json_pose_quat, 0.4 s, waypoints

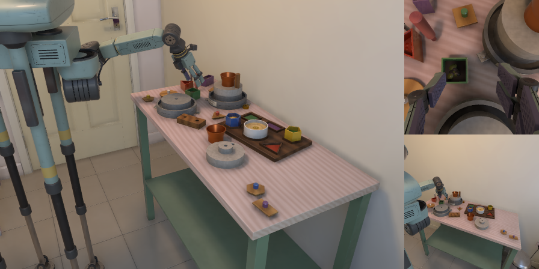R 643 339 110, 38 28 -88, 60 -80 0, 69. Base. Camera 473 -1157 650, 12 87 -48, 99 -14 0
{"arm": {"position": [0.643, 0.339, 0.110], "rotation": [0.077, -0.919, -0.307, -0.234], "gripper": 0.069}, "base": [0.000, 0.000, 0.000]}

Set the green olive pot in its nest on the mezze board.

{"base": [0.000, 0.040, 0.000]}
